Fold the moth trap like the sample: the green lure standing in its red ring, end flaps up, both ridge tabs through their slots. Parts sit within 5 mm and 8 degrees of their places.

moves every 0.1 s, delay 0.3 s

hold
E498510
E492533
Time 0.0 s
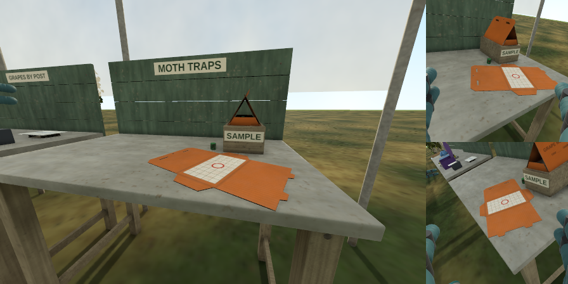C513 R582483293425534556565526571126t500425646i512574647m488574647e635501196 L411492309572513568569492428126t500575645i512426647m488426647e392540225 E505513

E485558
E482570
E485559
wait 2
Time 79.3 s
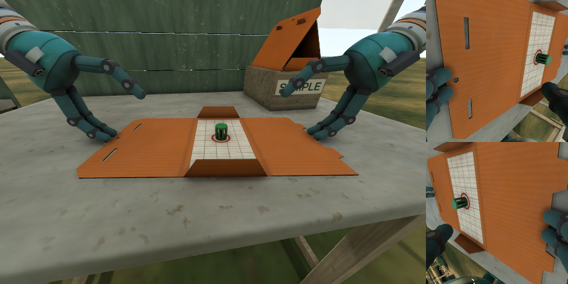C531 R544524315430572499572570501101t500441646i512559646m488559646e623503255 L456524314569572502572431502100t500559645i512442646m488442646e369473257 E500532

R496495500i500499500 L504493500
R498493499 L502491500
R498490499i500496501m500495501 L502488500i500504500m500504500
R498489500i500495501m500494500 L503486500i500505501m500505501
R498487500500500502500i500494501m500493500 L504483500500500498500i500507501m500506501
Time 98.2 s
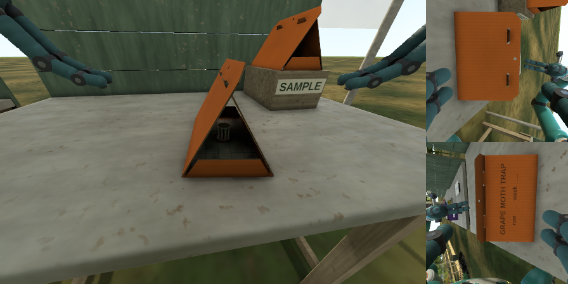C531 R547496307414547521549587506099t500441645i512558647m488558646e629505238 L465495307585547525549413497100t500559645i512442647m488442647e363456241 E500532

done
